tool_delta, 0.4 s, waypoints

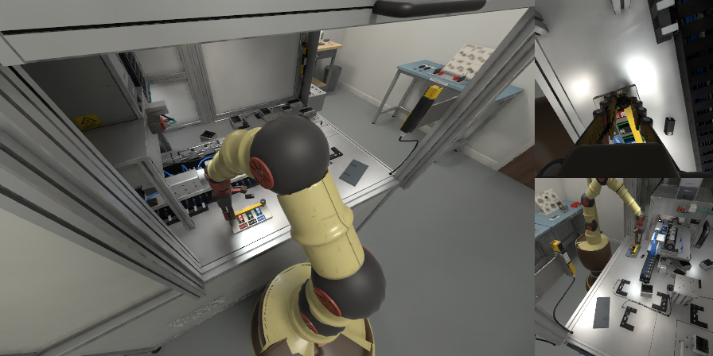R -169 727 417, 1 100 0, -18 1 98, 26. Base. Camera 797, 0 75 66, 100 0 0

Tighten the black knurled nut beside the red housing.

R500501500500500606474 B500500500
